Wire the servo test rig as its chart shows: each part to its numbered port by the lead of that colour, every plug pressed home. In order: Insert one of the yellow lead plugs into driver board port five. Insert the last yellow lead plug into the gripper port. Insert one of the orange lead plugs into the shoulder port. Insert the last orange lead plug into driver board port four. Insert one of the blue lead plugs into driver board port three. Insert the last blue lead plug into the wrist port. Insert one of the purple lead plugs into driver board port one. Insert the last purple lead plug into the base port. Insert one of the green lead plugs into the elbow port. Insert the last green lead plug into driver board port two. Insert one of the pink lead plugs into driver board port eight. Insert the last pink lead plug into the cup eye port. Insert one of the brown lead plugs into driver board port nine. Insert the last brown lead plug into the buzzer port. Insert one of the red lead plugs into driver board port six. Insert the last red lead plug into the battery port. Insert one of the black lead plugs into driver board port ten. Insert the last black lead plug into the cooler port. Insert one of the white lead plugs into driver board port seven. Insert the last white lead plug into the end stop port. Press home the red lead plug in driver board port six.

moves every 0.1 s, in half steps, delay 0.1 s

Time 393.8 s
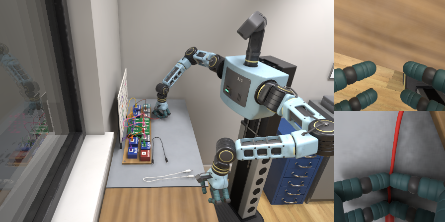C529 R500715614500600501412500547000t519495609i519507609m481506607r481494607e550613647 L550680409489599496464500593027t519522609i519479609m481478609r481521609e630605407

R505438462468506529500t500503498i500495497m500497499
R506442456457508539500t500504497i500494496m500496498r500503498
R507448454453510542500m500496497r500504498
R506454456450510543500t500505497i500493496m500495497r500505497
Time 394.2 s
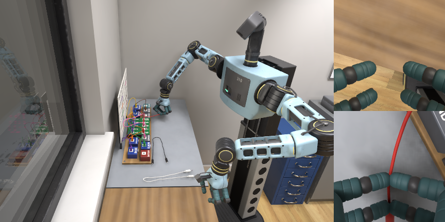C529 R500706608485598486413494550000t519495609i519507609m481506608r481494608e555601649 L550680409489599496464500593027t519522609i519479609m481478609r481521609e630605407

R503458457452510543500t500505496i500493495m500495496
R504462460454508540500i500492494m500494496r500506496
R506466461459508534500t500506496i500491494m500493495r500506495e556522518
R508474466466506528500t500506495i500491493r500507494
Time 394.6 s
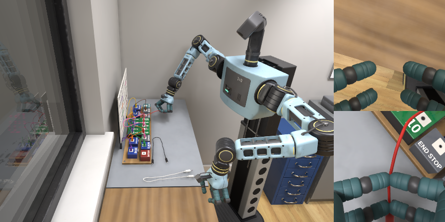C529 R499698600460583462419487557000t519495609i519507609m481506608r481494608e561593650 L550680409489599496464500593027t519522609i519479609m481478609r481521609e630605407

R504480469473506524500t500507495i500490493m500492494
R504478464473506524500r500508494
R503474453468508529500t500507494i500489492m500491493e569572509 Le499500497
R502468441465512532500t500508494i500489491r500509493e577588502
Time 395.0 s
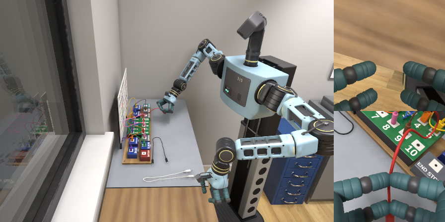C529 R500693594446567449424486563000t519495609i519507609m481506608r481494608e573602654 L550680409489599496464500593027t519522609i519479609m481478609r481521609e630605407

R503462426462512533500i500488491m500490492e555584496
R501458416460514532500t500508493i500488490r500510492e475536497
R495456400464520529500t500509493i500487489m500489491r500511491e376494491
R487460389470528525500
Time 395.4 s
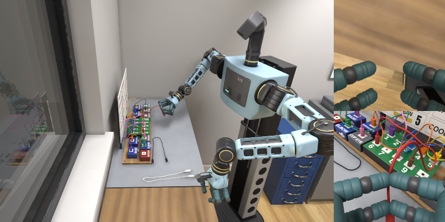C529 R499686582431542441431487571000t519495609i519506609m481506608r481494608e582615654 L550680409489599496464500593027t519522609i519479609m481478609r481521609e629605407

R483468380477534520500t500509492i500486488m500488490r500512490e278504435
R481470375483536516500t500510492e291536403
R482472367485536513500i500485487m500487489r500512489e324566381
R481474362487536509500t500510491m500487488r500513488e360586363
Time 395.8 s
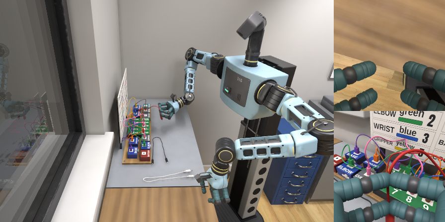C529 R495679562417522449447491584000t519495609i519506609m481506608r481494608e547614645 L549680409489599496464500593027t519522609i519479609m481478609r481521609e629605407

R476478357487536509500i500484486e380586339
R471480355488536512500t500511490m500486487r500514487e402580321
R467486353488534516500i500483485e431574313
R463492356489532519500i500483484m500485486r500515486
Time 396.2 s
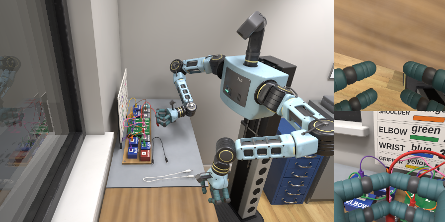C529 R490674537406513467466495594000t519496609i519506609m481506608r481494608e524628619 L550680409489599496464500593027t519522609i519479609m481478609r481521609e630605407

R464502364490530522500t500512490i500482484
R464514378489526523500t500512489i500482483m500484485r500516485
R466530397490522522500m500484484
R468544415490516520500i500481482r500516484
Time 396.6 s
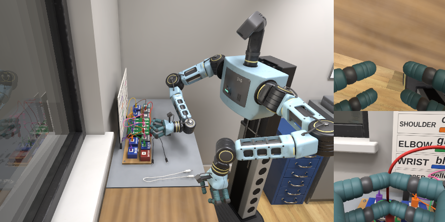C529 R483674513401498486486497599000t519496609i519506609m481506608r481494608e520640587 L550680409489599496464500593027t519522609i519479609m481478609r481521609e630605407

R474554443494510513500
R481556466
R491540487i500482482
R497522496
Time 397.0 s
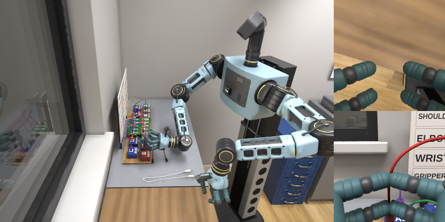C529 R477683501401487494494500600000t519496609i519506609m481506608r481494608e528648569 L550680409489599496464500593027t519522609i519479609m481478609r481521609e630605407

hold
Rt500511491i500484486m500486488r500514488
Rt500508494i500488491m500490492r500510492
Rt500506495i500491493m500493494r500507494
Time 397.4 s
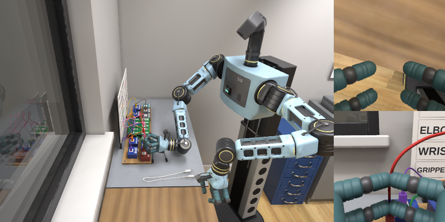C529 R477686501401488494494500600000t519496609i519506609m481506608r481494608e529649568 L550680409489599496464500593027t519522609i519479609m481478609r481521609e630605407

hold
R501500503r500508494
R498506504498500499500
R498510504
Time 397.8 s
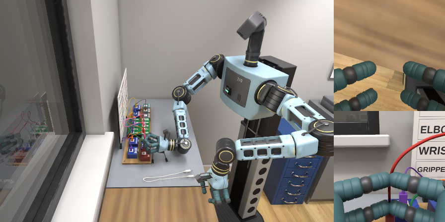C529 R477686501401488494494500600000t519495609i519506609m481506608r481494608e529649568 L550680409489599496464500593027t519522609i519479609m481478609r481521609e630605407

R499514502m500492494
R501514503
R503512504
R505510504
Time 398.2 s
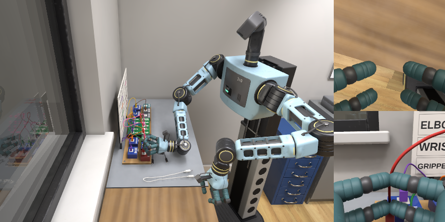C529 R476688501401489494494501600000t519495609i519506609m481506608r481494608e530650567 L550680409489599496464500593027t519522609i519479609m481478609r481521609e630605407

Rt500507495i500489492m500491493r500509493
Rt500508493i500487490m500489491r500510491
Rt500510492i500486488m500488489r500512489
Rt500511491i500484486m500486487r500514488
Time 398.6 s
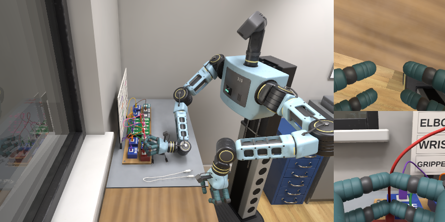C529 R477689501401488494494501600000t519495609i519506609m481506608r481494608e531651567 L550680409489599496464500593027t519522609i519479609m481478609r481521609e630605407

Rt500512490i500483484m500485485r500515486
Rt500513488i500481481m500483483r500517483
R504506502
R504510502
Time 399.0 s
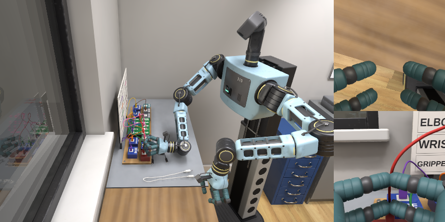C529 R476689501401488494494501600000t519496609i519506609m481506608r481494608e531651567 L550680409489599496464500593027t519522609i519479609m481478609r481521609e630605407

R504512502i500481482
R504514502
R504516502
R504518502
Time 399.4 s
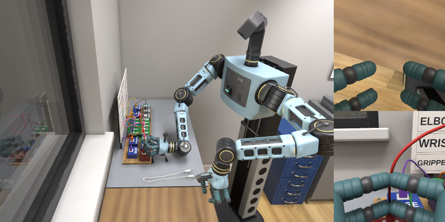C529 R477690501401488494494501600000t519496609i519506609m481506608r481494608e531651566 L550680409489599496464500593027t519522609i519479609m481478609r481521609e630605407

R504516502
R503518504
R501518503
hold
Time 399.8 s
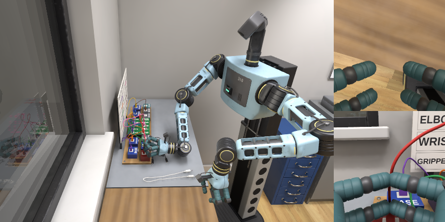C529 R477691501401488494494501600000t519496609i519506609m481506609r481494608e532652565 L550680409488599496464500593027t519522609i519479609m481478609r481521609e629605407

hold
R501512503t500512489i500482482m500483483r500516484
R501508503t500506493i500488488m500489489r500510489
R501504503500500500500t500493498i500503496m500503497r500496497
R504500502t500487500i500514500m500514500r500486501
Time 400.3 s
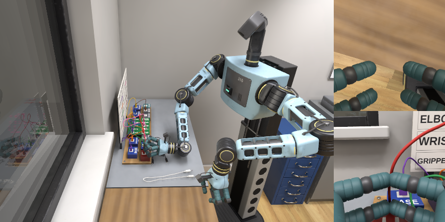C529 R477691501401488494494501600000t519496609i519506609m481506609r481494608e532652566 L550680409489599496464500593027t519522609i519479609m481478609r481521609e629605407

R514498503500498500500t500487501i500516501m500516501r500484501
R531492504499494502500t500489501m500516502r500486502
R555488507499486502500t500494501i500506501m500507501r500494501
R572486508499480502500m500501501
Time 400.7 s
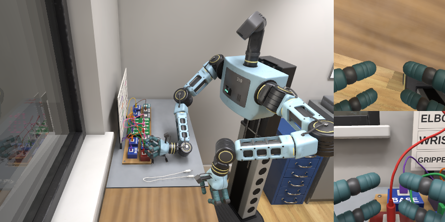C529 R479691501401489492492501600021t519482609i519519609m481520609r481480609e531652567 L549680409489599496464500593027t519522609i519479609m481478609r481521609e630605407

R585484508500474500500
R590482508496470498500
R574478513486468489500m500499500
R551478518475468479500e471474559
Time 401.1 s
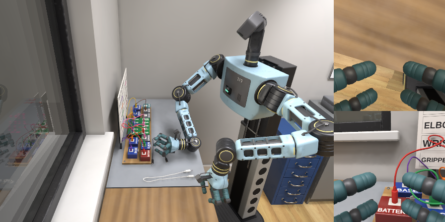C529 R493688501403489478477502597026t519479609i519521609m481521610r481479609e529651574 L550680409489599496464500593027t519522609i519479609m481478609r481521609e630605407

R528484520467466466500e469464569
R511492519465464458500
R503500517464464451500
R502506514466466446500
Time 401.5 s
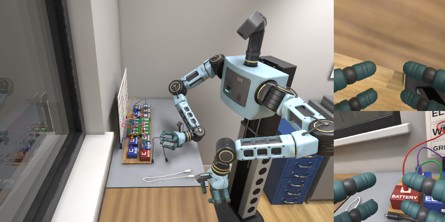C529 R500686504409501459460524589026t519479609i519521609m481521609r481479609e523646586 L550680409489599496464500593027t519522609i519479609m481478609r481521609e630605407

R501508512470468443500
R499510511473472440500
R499512511475476437500
R498512508477482433500
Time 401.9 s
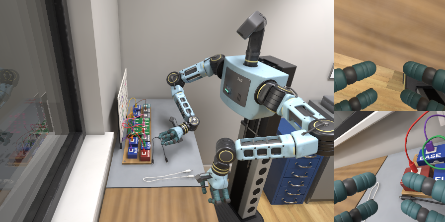C529 R500688505423521440458554573026t519479609i519521609m481521609r481479609e521638601 L550680409489599496464500593027t519522609i519479609m481478609r481521609e630605407

R500514509480488430500
R501516507483496430500
R503518508488504429500
R504518506491512431500
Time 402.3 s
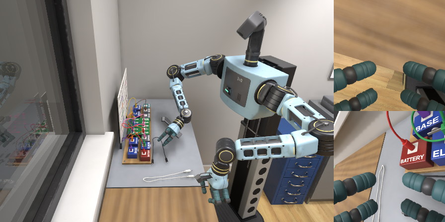C529 R500691506441541431480576562026t519479609i519521609m481521609r481479609e521631610 L550680409489599496464500593027t519522609i519479609m481478609r481521609e630605407

R505518507497522432500e486468493
R505520507505528436500
R508520506509534440500
R509518504515536443500
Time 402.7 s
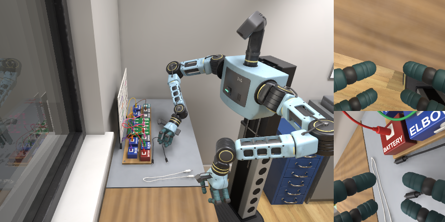C529 R501695507455561435520578559026t519479609i519521609m481521609r481479609e519626611 L550680409489599496464500593027t519522609i519479609m481478609r481521609e630605407

R511516505519538447500
R509516504524540450500
R510514503528542451500
R510514503533542451500
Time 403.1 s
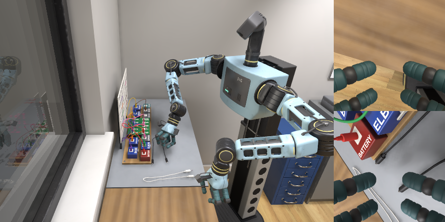C529 R503699508465580452558559556026t519479609i519521609m481521609r481479609e516622604 L550680409489599496464500593027t519522609i519479609m481478609r481521609e630605407

R513514502534544452500
R513514500535544455500
R516514499534546457500
R515514496534546461500
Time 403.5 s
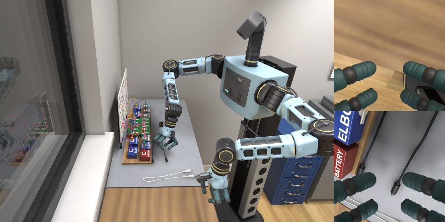C529 R505702509481595477585528545026t519479609i519521609m481521609r481479609e513620592 L550680409489599496464500593027t519522609i519479609m481478609r481521609e630605407

R512516497528540469500
R511516496522532477500
R507512499512518488500
hold
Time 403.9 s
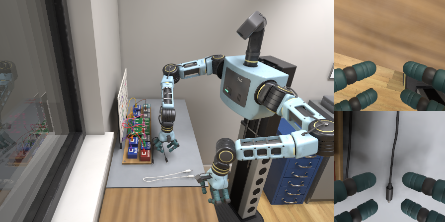C529 R507705508498600497597502525026t519479609i519521609m481521609r481479609e513622581 L550680409489599496464500593027t519522609i519479609m481478609r481521609e630605407

hold
hold
R498524504502502501500t500501500i500499500m500499500r500501500
R497546505501502503500t500503498i500495498m500495497r500505498
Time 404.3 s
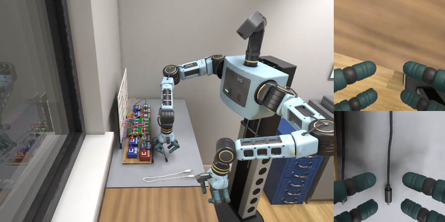C529 R508706508500600500598500521026t519479609i519521609m481521609r481479609e513623580 L550680409489599496464500593027t519522609i519479609m481478609r481521609e630605407

R497552505t500503500i500497500m500497500r500503500
R500540504t500504498i500494497m500493497r500506497
R501528503t500500501i500500501m500500501r500500501
R501520503t500500501r500500501
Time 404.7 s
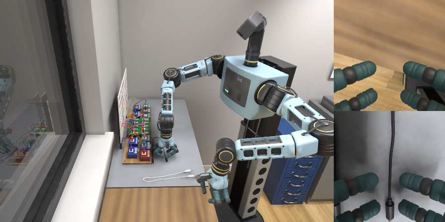C529 R507714508500600500598500521019t519482608i519517608m481517608r481482608e515627578 L550680409489599496464500593027t519522609i519479609m481478609r481521609e630605407

R501512503
Rr500499501
R501506503
Rm500502501
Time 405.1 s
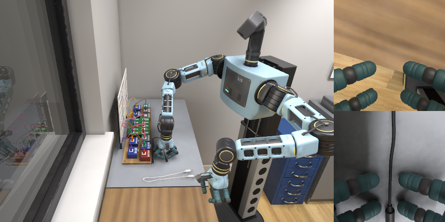C529 R507716508499600500598501521019t519482608i519517608m481517608r481483608e515628577 L550680409489599496464500593027t519522609i519479609m481478609r481521609e630605407

Rt500499501
Rt500504501i500496501m500497501r500504501
Rm500496501
Rt500504501i500496501r500504501
R501504503t500504501i500496501m500496501r500504501
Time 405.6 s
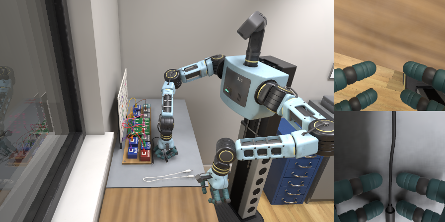C529 R507716508499600500598501521012t519486608i519514608m481514608r481486608e515628577 L550680409489599496464500593027t519522609i519479609m481478609r481521609e630605407

Rt500504501i500496501m500496501r500504501
Rt500504501i500496501m500496501r500504501
Rt500504501i500496501m500496501r500504501
Rt500505501i500496501m500496501r500504501
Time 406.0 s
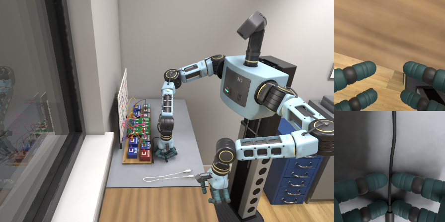C529 R507716508499600500598501521001t519492609i519509609m481509609r481491609e515628577 L550680409489599496464500593027t519522609i519479609m481478609r481521609e630605407

R502506505i500495500m500501500r500499500
Rt500505500i500495500
R500506504t500505500i500495500
Rt500505500i500495500m500501500
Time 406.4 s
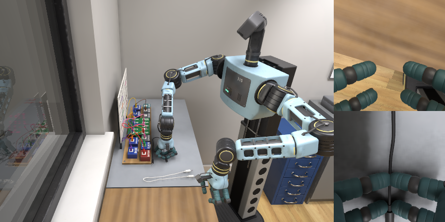C529 R507716508499600500598501521000t519495610i519507610m481510609r481490609e515628577 L550680409489599496464500593027t519522609i519479609m481478609r481521609e630605407

Rt500502498i500496497m500496498r500504498
R503506504t500507493i500488490m500488492r500512492
Rt500512488i500482482m500482485r500517485
Ri500482483r500516486
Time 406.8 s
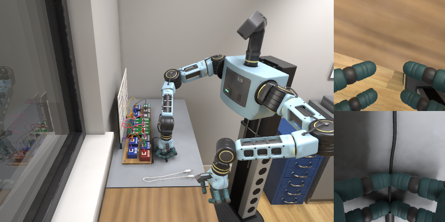C529 R507716508499600500598501521000t519495609i519507609m481507607r481493607e515628577 L550680409489599496464500593027t519522609i519479609m481478609r481521609e630605407

Rt500511490i500483485m500487489r500513489
hold
Ri500482484m500486488r500514488
Rt500512490
Rt500512489i500482483m500485487r500515487
Rt500513488i500481482
R500500504m500485486r500515486
